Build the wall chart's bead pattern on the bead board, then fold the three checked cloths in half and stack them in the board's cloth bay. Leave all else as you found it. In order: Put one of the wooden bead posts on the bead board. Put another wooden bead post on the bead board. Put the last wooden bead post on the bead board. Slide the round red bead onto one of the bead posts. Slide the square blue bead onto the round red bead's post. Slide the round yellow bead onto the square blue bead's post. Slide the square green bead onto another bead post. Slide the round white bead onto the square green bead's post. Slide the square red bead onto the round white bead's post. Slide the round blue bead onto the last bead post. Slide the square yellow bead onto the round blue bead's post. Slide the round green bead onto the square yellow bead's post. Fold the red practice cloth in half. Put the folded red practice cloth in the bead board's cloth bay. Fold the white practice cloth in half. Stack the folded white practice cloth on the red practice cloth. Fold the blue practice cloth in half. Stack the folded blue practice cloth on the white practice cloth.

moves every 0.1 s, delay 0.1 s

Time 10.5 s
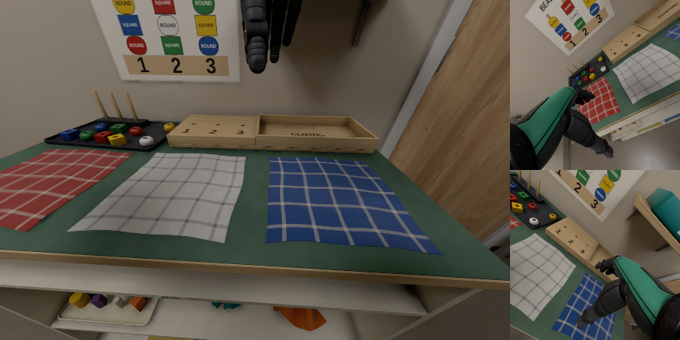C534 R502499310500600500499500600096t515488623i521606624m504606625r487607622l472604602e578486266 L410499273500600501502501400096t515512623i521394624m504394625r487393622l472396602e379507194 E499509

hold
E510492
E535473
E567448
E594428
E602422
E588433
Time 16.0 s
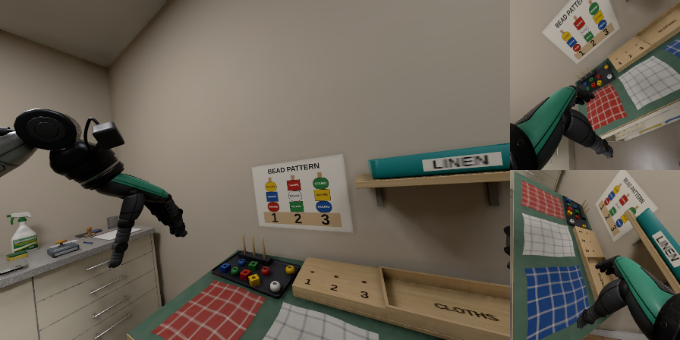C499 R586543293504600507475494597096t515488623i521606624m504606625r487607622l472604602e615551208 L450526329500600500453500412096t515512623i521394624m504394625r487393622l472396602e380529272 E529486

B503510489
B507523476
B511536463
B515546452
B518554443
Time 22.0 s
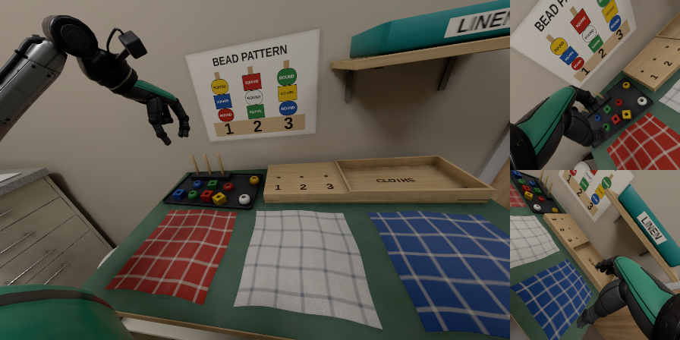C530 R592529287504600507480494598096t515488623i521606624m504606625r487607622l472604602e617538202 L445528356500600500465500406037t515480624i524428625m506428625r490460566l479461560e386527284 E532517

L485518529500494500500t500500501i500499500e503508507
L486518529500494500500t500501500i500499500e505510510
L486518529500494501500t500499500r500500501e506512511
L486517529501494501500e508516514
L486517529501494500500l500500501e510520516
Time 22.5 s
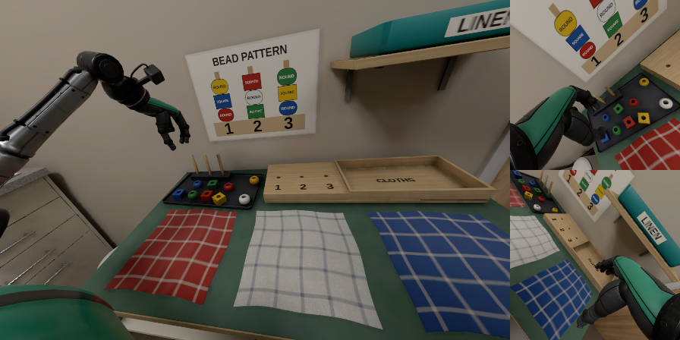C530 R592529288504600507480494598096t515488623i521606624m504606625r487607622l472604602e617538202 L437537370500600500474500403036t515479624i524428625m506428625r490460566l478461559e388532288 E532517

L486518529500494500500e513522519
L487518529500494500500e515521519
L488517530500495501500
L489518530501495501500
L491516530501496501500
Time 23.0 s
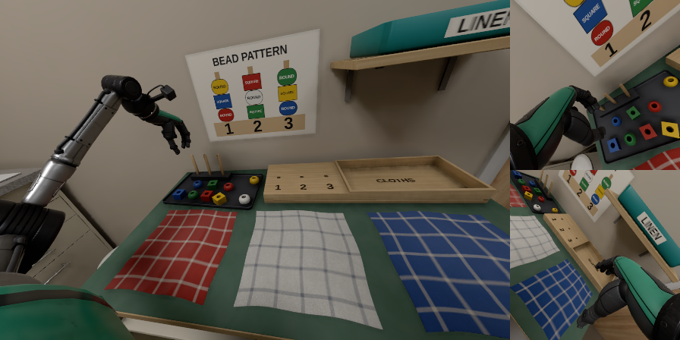C530 R592529287504600507480494598096t515488623i521606624m504606625r487607622l472604602e617538202 L430547386500600499484499401036t515479624i524428625m506428625r490460566l478461560e395543297 E532517

L493516530501496500500
L495514527500497500500
L496512523501497501500
L497508518501497501500
L497505513
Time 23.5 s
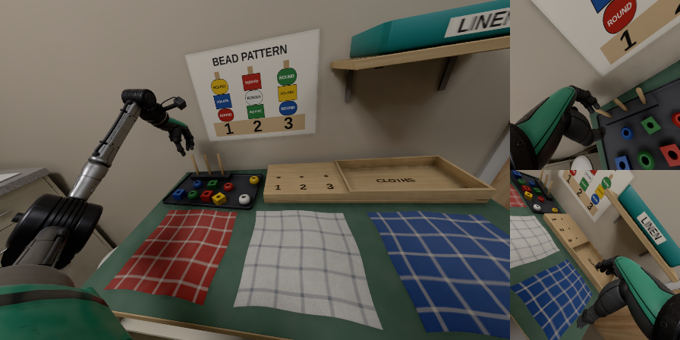C530 R592529288504600507480494598096t515488623i521606624m504606625r487607622l472604602e617538202 L427554399500600499490499400036t515479624i524428625m506428625r490460566l478461560e404548305 E532517

L498502507
hold
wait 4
L500499500
hold
hold
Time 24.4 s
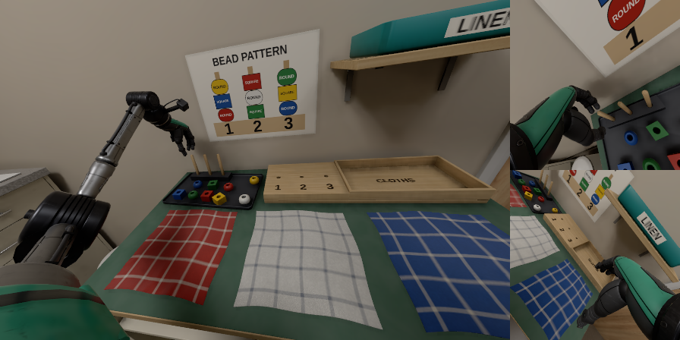C530 R592529288504600507480494598096t515488623i521606624m504606625r487607622l472604602e617538202 L426555402500600500491500400036t515479624i524428625m506428625r490460566l478461560e406548307 E532517

L499500502t500499500m500501500
L499501504t500496500i500503501m500504500
L499503507
L499505509i500504500
L499506511t500493499i500503499m500504499r500500499l501500499
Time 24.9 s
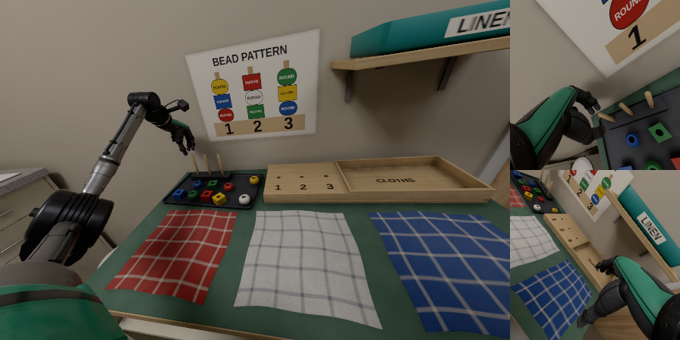C530 R592529288504600507480494598096t515488623i521606624m504606625r487607622l472604602e617538202 L426556404500600500491500400029t515475624i524430626m506432625r490460566l478461560e408548308 E532517

L498508511t500499500i500502500m501500500l501500500
L499512509
L499514505m500499500
L499516502
L499516500t500501500
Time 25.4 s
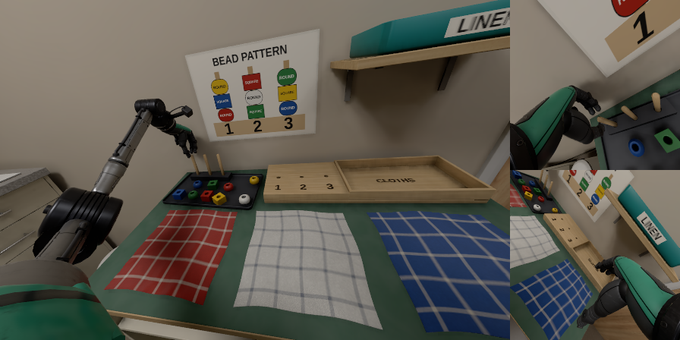C530 R592529288504600507480494598096t515488623i521606624m504606625r487607622l472604602e617538202 L425562408500600500491500400026t515474624i524432626m506432625r490460566l479461560e411549310 E532517

L500515500
L500512500
L500509500
L499506499
hold
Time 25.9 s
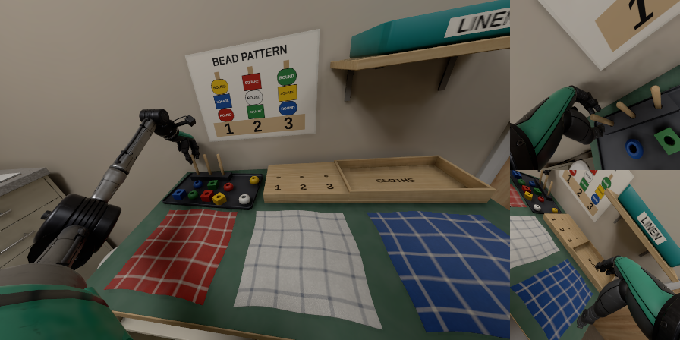C530 R592529287504600507480494598096t515488623i521606624m504606625r487607622l472604602e617538202 L425569409500600500491500400027t515474624i524433626m506432625r490460566l479461560e409552308 E532517

hold
L501500500
hold
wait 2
Lt500495500i500506500m500504500
hold
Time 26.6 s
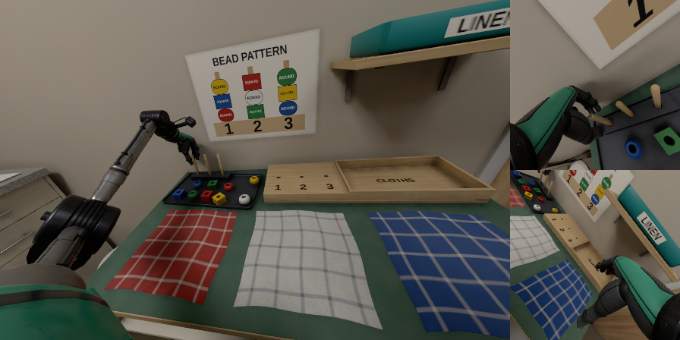C530 R592529287504600507480494598096t515488623i521606624m504606625r487607622l472604602e617538202 L425569409500600500492500400027t515474624i524433626m506433625r490460566l479461560e409552308 E532517

Li500506499m500504500
Lt500496500i500506499m500504500
Lt500496500i500505500m500504500
Lt500496500m500504500
Lt500496500i500504500m500504500
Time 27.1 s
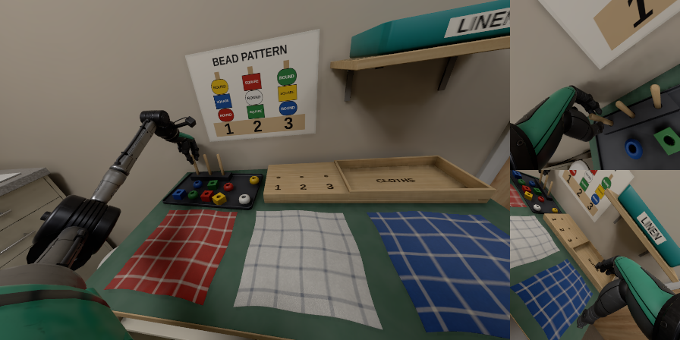C530 R592529288504600507480494598096t515488623i521606624m504606625r487607622l472604602e617538202 L425569409500600500492500400014t515468624i524441625m506438625r490460566l479461560e409552308 E532517

Lt500496500i500505500m500504500
Lt500496500i500505500m500504500
Lt500499500m501500500
Lt501484494i498506497m500506497r500500499l500500499
Lt504469485i496513493m499514492r500500497l500500497
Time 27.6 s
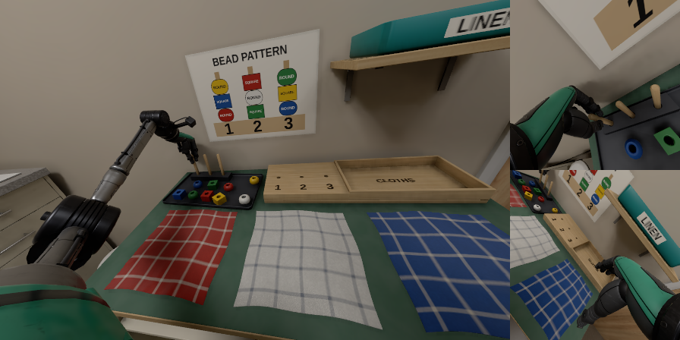C530 R592529287504600507480494598096t515488623i521606624m504606625r487607622l472604602e617538202 L425569409500600500492500400005t515465625i524447626m506443626r490460566l479461560e409552308 E532517

Lt506460477i495518490m498520489
Lt505463478m498520488r500500497l501500497
Lt503471485i498509496r500500497l501499497
Li497511494m499521488
Lm498522488r500500497l500500498
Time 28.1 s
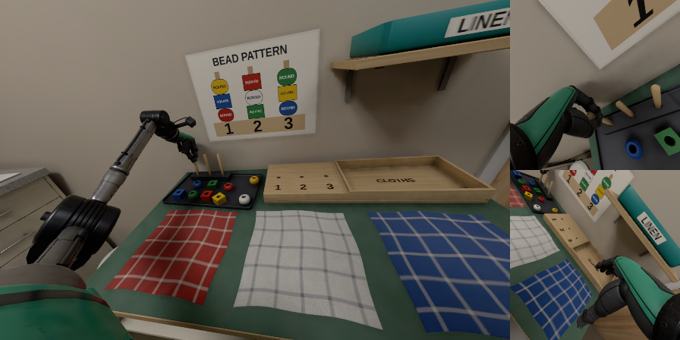C530 R592529287504600507480494598096t515488623i521606624m504606625r487607622l472604602e617538202 L425569409500600500492500400000t516458623i523452623m506441626r491460562l479461556e409552308 E532517

Lt504469483i497514493m499523487r499500497l500500498
hold
Lt507470484i499512494r500499498l500499498
Lt505473487i499510495m499521489r500499498
hold
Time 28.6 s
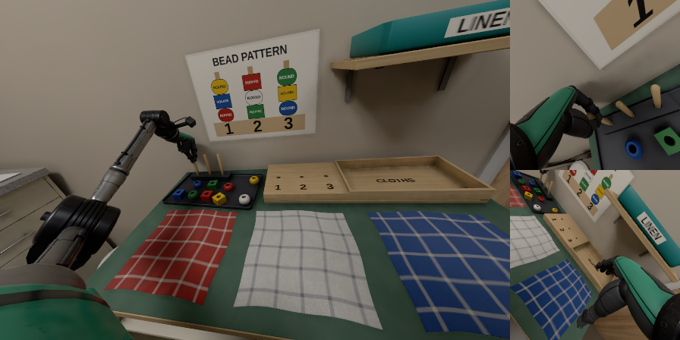C530 R592529288504600507480494598096t515488623i521606624m504606625r487607622l472604602e617538202 L425569409500600500492500400000t514459623i522453623m506441626r490460558l479460553e409552308 E532517

Lt504471486i497510495m499522489r500499499l500499499
hold
Lt502478490i496506497m499519490r500499499l500499499
L500499500t500486495i497503499m500514493l500499499
L500497500r499499499
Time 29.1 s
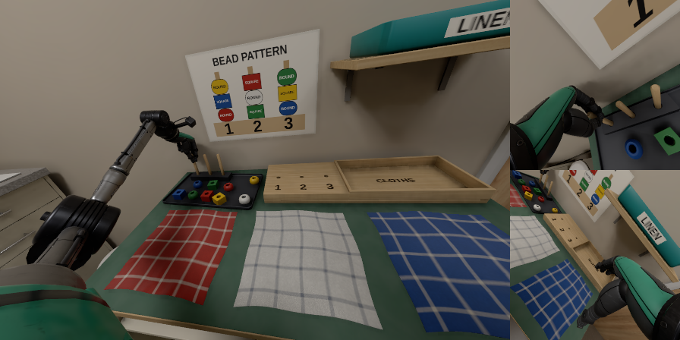C530 R592529288504600507480494598096t515488623i521606624m504606625r487607622l472604602e617538202 L425569409500600500492500400000t517458623i525453623m504443626r490458556l478459551e409552308 E532517

L500495500t503483492i497509496m501503499r499498499
L500494500t503479489i496512494m501506497
L500492499t503477488i495514494m500508496r500499500
L500490499m500509495
L500489500t503477488
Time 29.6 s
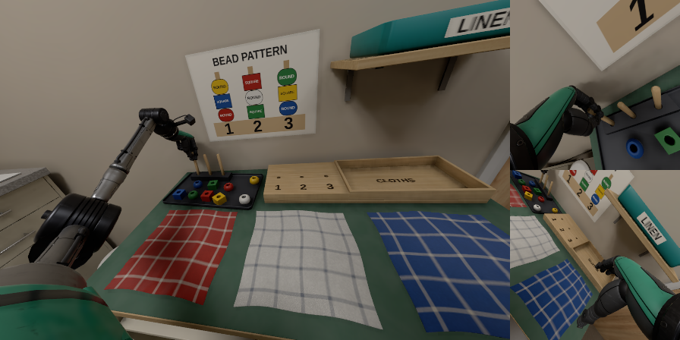C530 R592529288504600507480494598096t515488623i521606624m504606625r487607622l472604602e617538202 L425567409500600500492500400000t516453622i525449625m505451622r490457555l478458550e409551308 E532517

L500489500t504477487i496518492m501510495
L500489500t504476487
L500489500t504475486m501510494
L500490500
L500491500
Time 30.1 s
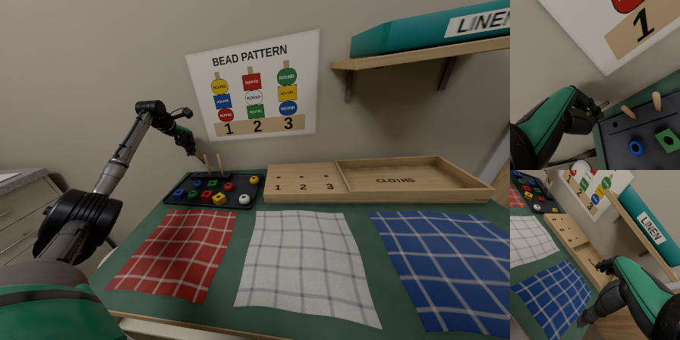C530 R592529288504600507480494598096t515488623i521606624m504606625r487607622l472604602e617538202 L425562408500600500492500400000t514447619i524452624m503454621r490457556l478458550e411549309 E532517

L500493500m501505497
L500495500
L500497500
Lm499505498
Lt502483489i494513493
